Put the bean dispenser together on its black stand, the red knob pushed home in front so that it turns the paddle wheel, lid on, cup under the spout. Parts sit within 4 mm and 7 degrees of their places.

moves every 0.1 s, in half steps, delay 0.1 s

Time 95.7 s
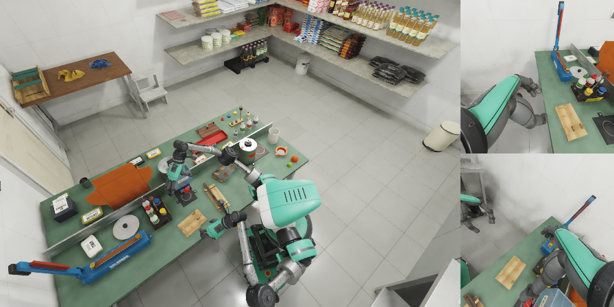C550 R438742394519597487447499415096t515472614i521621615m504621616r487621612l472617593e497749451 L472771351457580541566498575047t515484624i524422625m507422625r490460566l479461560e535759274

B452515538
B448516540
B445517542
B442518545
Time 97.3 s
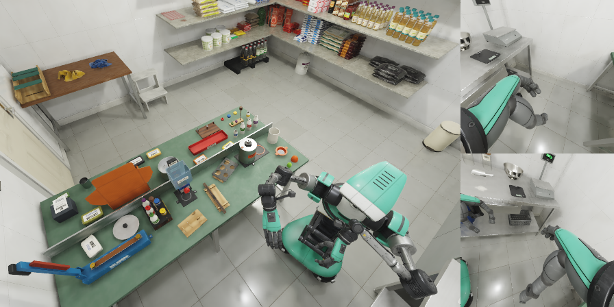C550 R559742337523597500502499400096t515472614i521621615m504621616r487621612l472617593e577749417 L611771319441580510514498599047t515484624i524422625m507422625r490460566l479461560e706759290

B428521556
B429521555
B431520554
B433520552
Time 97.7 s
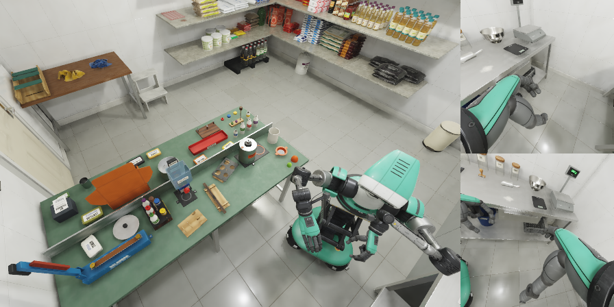C550 R598742335523597503519499402096t515472614i521621615m504621616r487621612l472617593e602749417 L653771326440580500497498600047t515484624i524422625m507422625r490460566l479461560e751759313

B435520551
B437520549
B440518547
B443517545
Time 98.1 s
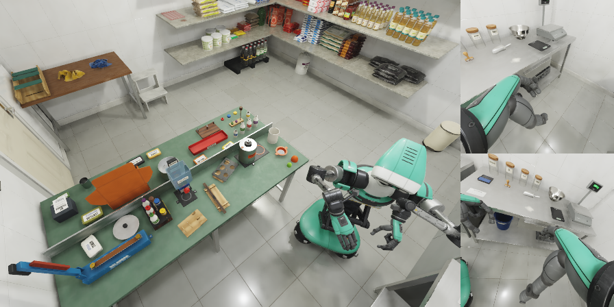C550 R634742338522597507534499406096t515472614i521621615m504621616r487621612l472617593e625749420 L689771338441580491482498598047t515484624i524422625m507422625r490460566l479461560e788759340

B446517542
B449517539
B452515537
B456514535
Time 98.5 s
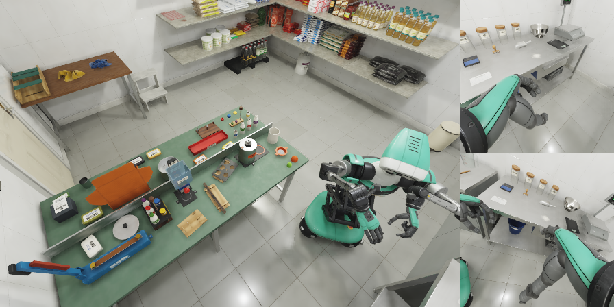C550 R662742346521597509545499411096t515472614i521621615m504621616r487621612l472617593e644749425 L717771352443580484470498595047t515484624i524422625m507422625r490460566l479461560e815759366

B460513531
B465512527
B469510524
B473508521
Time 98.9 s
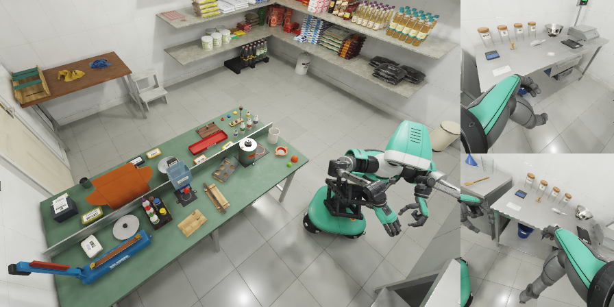C550 R683742353520597511553499415096t515472614i521621615m504621616r487621612l472617593e657749431 L737771365444580478461498592047t515484624i524422625m507422625r490460566l479461560e833759388

B478507518
B483506514
B487505510
B491503506
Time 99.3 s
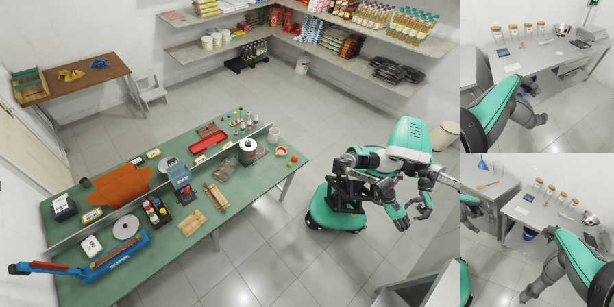C550 R695742359519597512558499419096t515472614i521621615m504621616r487621612l472617593e664749434 L748771373446580475456498590047t515484624i524422625m507422625r490460566l479461560e843759401

B496501503
B498499501
B496498500
B491497500
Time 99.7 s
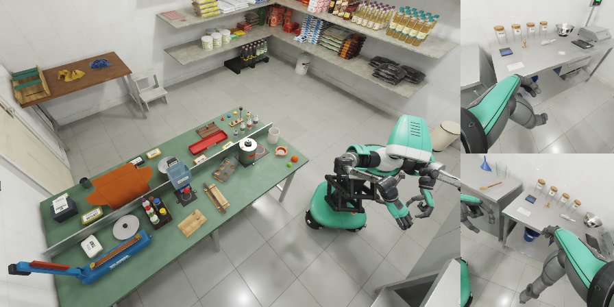C550 R697742360519597513559499419096t515472614i521621615m504621616r487621612l472617593e666749435 L750771375446580475455498589047t515484624i524422625m507422625r490460566l479461560e845759405

B486495501
B482493501
B479491501
B475490501
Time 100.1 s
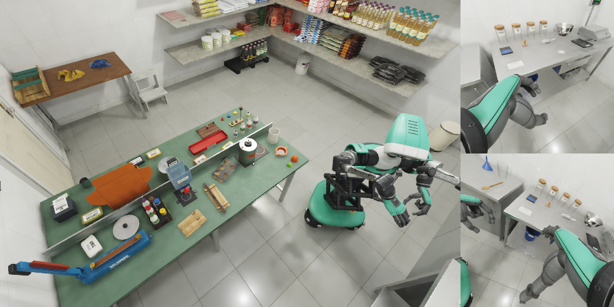C550 R696742365519597513559499419096t515472614i521621615m504621616r487621612l472617593e664749440 L749771380446580475455498589047t515484624i524422625m507422625r490460566l479461560e843759410

B471488502
B468487502
B464485502
B461484502
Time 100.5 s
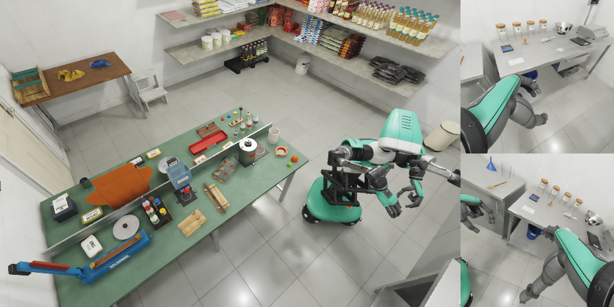C550 R692742376519597513560499420096t515472614i521621615m504621616r487621612l472617593e660749452 L745771392446580475454498589047t515484624i524422625m507422625r490460566l479461560e839759423

B457483502
B454481502
B451480503
B449479503
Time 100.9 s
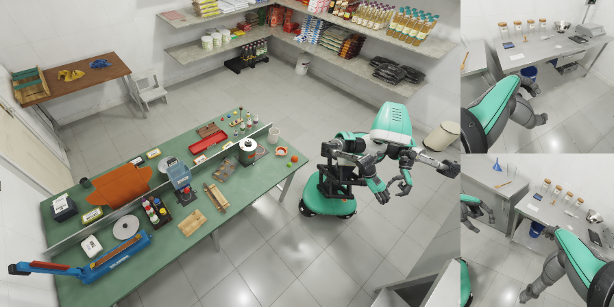C550 R687742394519597513560499420096t515472614i521621615m504621616r487621612l472617593e655749470 L739771410446580474454498589047t515484624i524422625m507422625r490460566l479461560e834759442

B446478503
B444477503
B442476503
B439475503
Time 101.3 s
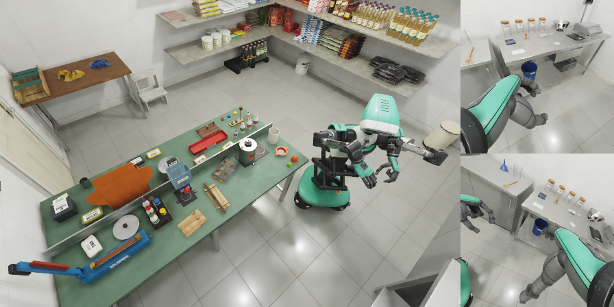C550 R680742417519597513561499421096t515472614i521621615m504621616r487621612l472617593e647749492 L732771433447580474453498588047t515484624i524422625m507422625r490460566l479461560e826759466

B437474503
B436474504
B435474504
B434473503
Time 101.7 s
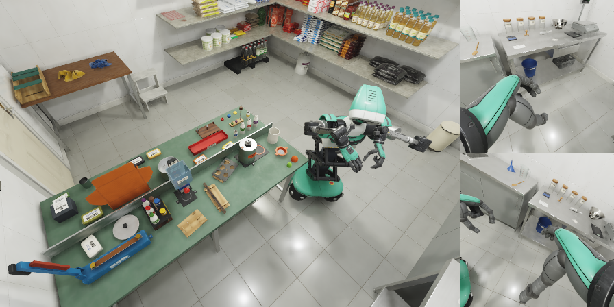C550 R671742444519597513561499421096t515472614i521621615m504621616r487621612l472617593e638749518 L723771461447580473452498588047t515484624i524422625m507422625r490460566l479461560e817759493

B433472503
B432472504
B431472504
B431472503
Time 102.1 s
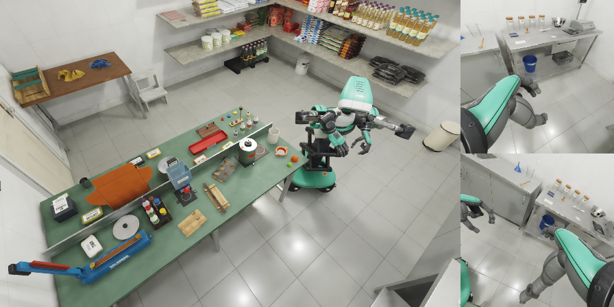C550 R662742472519597514562499422096t515472614i521621615m504621616r487621612l472617593e627749546 L714771489447580473451498587047t515484624i524422625m507422625r490460566l479461560e807759523

B432472503
B432472504
B433472504
B434473504
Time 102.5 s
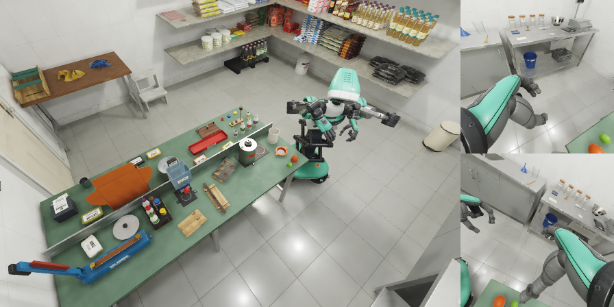C550 R652742501519597514563499422096t515472614i521621615m504621616r487621612l472617593e617749575 L704771519448580472450498587047t515484624i524422625m507422625r490460566l479461560e797759554

B435474503
B435474503
B437474503
B439475504
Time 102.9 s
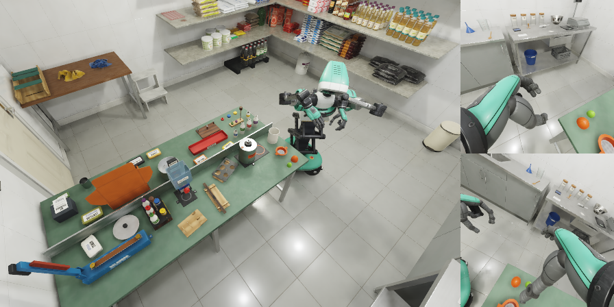C550 R642742528518597514564499423096t515472614i521621615m504621616r487621612l472617593e606749602 L694771547448580471449498586047t515484624i524422625m507422625r490460566l479461560e787759583

B441476503
B443476503
B445477503
B448479503
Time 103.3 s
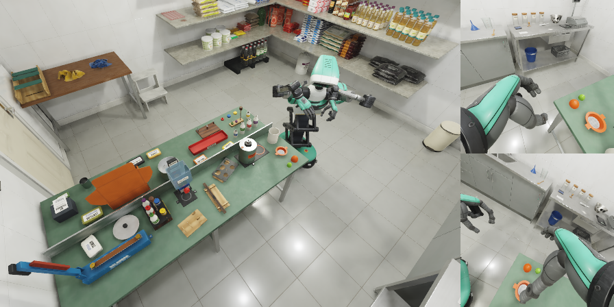C550 R633742553518597514565499424096t515472614i521621615m504621616r487621612l472617593e596749626 L684771572448580471449498586047t515484624i524422625m507422625r490460566l479461560e777759609

B451480502
B454481502
B456482503
B460484503
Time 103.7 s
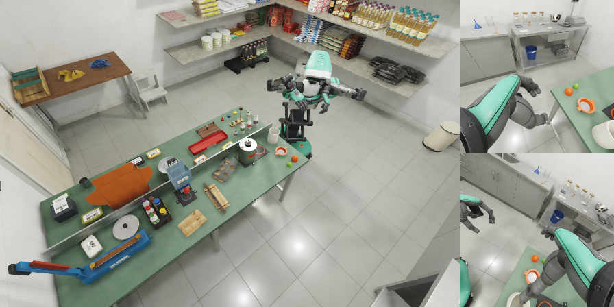C550 R625742574518597514565499424096t515472614i521621615m504621616r487621612l472617593e588749647 L676771594448580470448498585047t515484624i524422625m507422625r490460566l479461560e768759631

B463485502
B467487501
B470488501
B474489501
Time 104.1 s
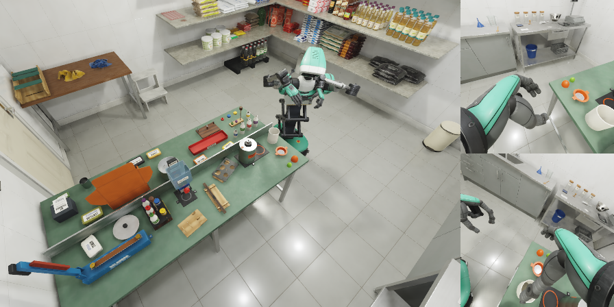C550 R619742590518597514566499425096t515472614i521621615m504621616r487621612l472617593e582749662 L670771610449580470447498585047t515484624i524422625m507422625r490460566l479461560e762759647

B478491502
B482493501
B486494501
B490496500
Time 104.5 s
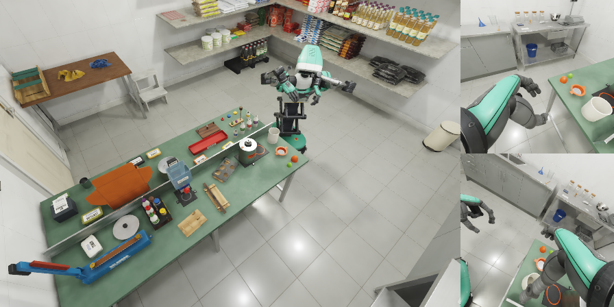C550 R615742599518597514566499425096t515472614i521621615m504621616r487621612l472617593e578749672 L666771619449580470447498585047t515484624i524422625m507422625r490460566l479461560e758759657

B494497500
hold
B499498501
B498496501
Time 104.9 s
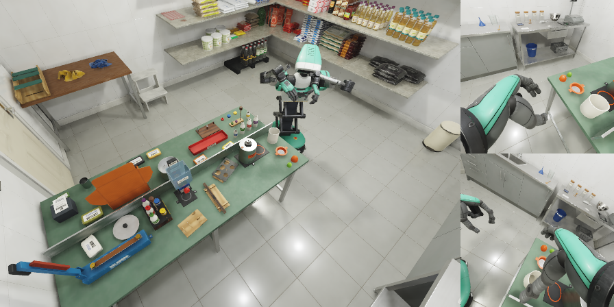C550 R614742602518597514566499425096t515472614i521621615m504621616r487621612l472617593e576749675 L665771622449580470447498585047t515484624i524422625m507422625r490460566l479461560e757759660

B496491501
B494488500
B493484500
B492481500
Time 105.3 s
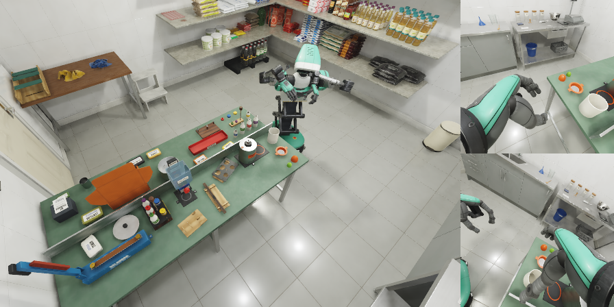C550 R612742603518597515566499425096t515472614i521621615m504621616r487621612l472617593e573749676 L663771623449580470447498585047t515484624i524422625m507422625r490460566l479461560e754759662

B491478501
B490475501
B488472501
B487469502
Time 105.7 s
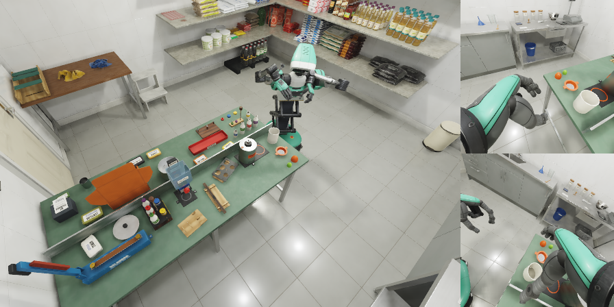C550 R602742607518597515566499425096t515472614i521621615m504621616r487621612l472617593e564749679 L654771627449580470447498585047t515484624i524422625m507422625r490460566l479461560e745759666

B486466502
B485463501
B483461501
B482459502
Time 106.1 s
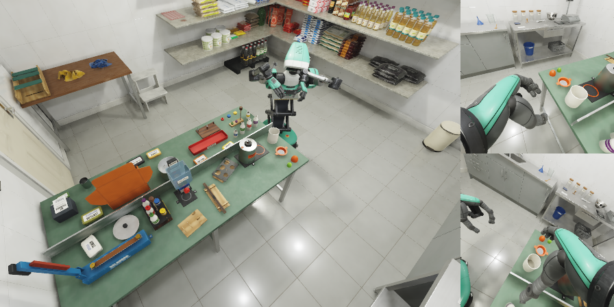C550 R588742612518597515567499425096t515472614i521621615m504621616r487621612l472617593e550749684 L639771632449580470446498584047t515484624i524422625m507422625r490460566l479461560e731759672

B482456502
B481454502
B480452502
B479451502
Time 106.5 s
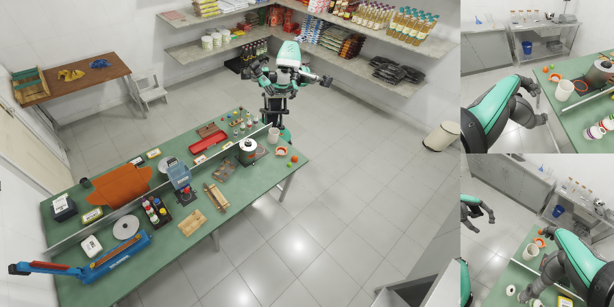C550 R570742619518597515567499426096t515472614i521621615m504621616r487621612l472617593e531749691 L621771640449580469446498584047t515484624i524422625m507422625r490460566l479461560e712759679

B479450502
B479449502
B478447502
B478446502
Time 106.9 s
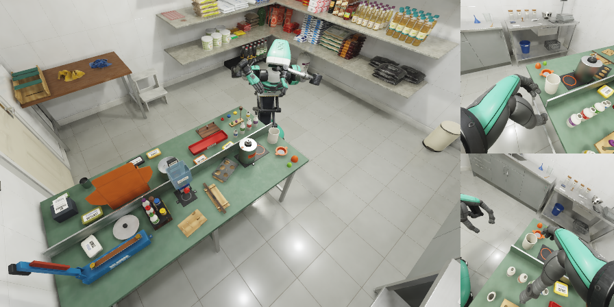C550 R549742627518597515567499426096t515472614i521621615m504621616r487621612l472617593e510749698 L600771648449580469445498584047t515484624i524422625m507422625r490460566l479461560e691759688

B477446502
B477446502
B477446502
B478446502
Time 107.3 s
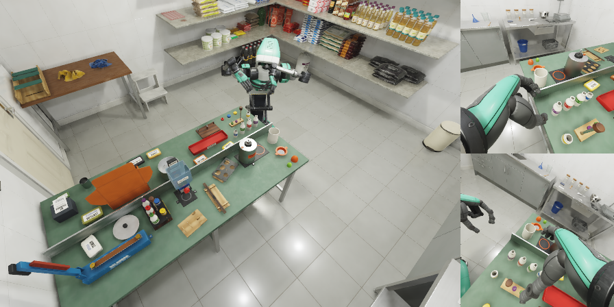C550 R526742635518597515568499427096t515472614i521621615m504621616r487621612l472617593e487749706 L577771656449580469445498583047t515484624i524422625m507422625r490460566l479461560e668759697

B478446502
B478447502
B478448502
B478449502
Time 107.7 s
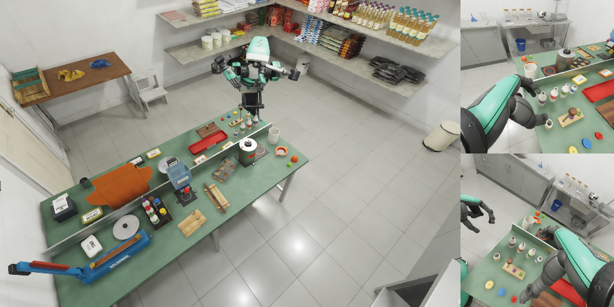C550 R504742643518597515568499427096t515472614i521621615m504621616r487621612l472617593e464749714 L554771664450580468444498583047t515484624i524422625m507422625r490460566l479461560e645759706

B479450502
B480451502
B480453502
B481455502
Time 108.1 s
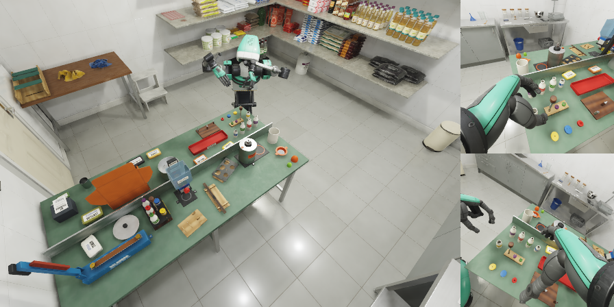C550 R483742650517597515569499427096t515472614i521621615m504621616r487621612l472617593e442749721 L533771672450580468444498583047t515484624i524422625m507422625r490460566l479461560e623759714

B482457502
B483459502
B484461501
B485464501
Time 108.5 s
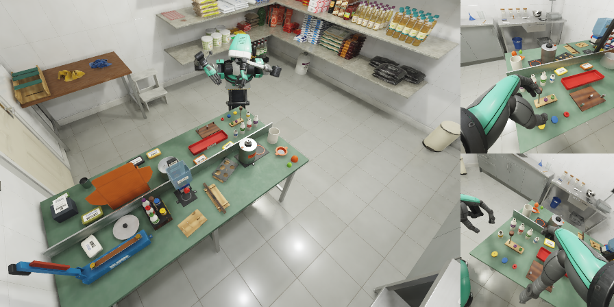C550 R464742657517597515569499428096t515472614i521621615m504621616r487621612l472617593e424749727 L515771679450580468443498582047t515484624i524422625m507422625r490460566l479461560e605759721

B486467501
B487470501
B488473501
B490476501
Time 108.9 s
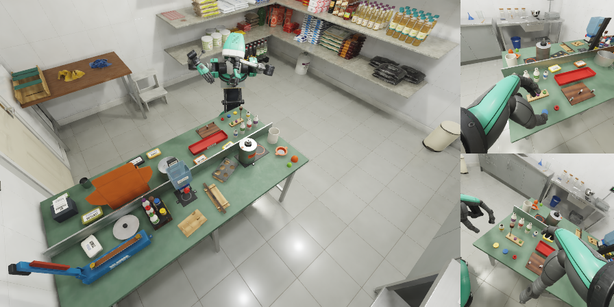C550 R450742662517597515569499428096t515472614i521621615m504621616r487621612l472617593e409749732 L500771684450580468443498582047t515484624i524422625m507422625r490460566l479461560e590759726

B491479501
B493482501
B494485501
B495488500
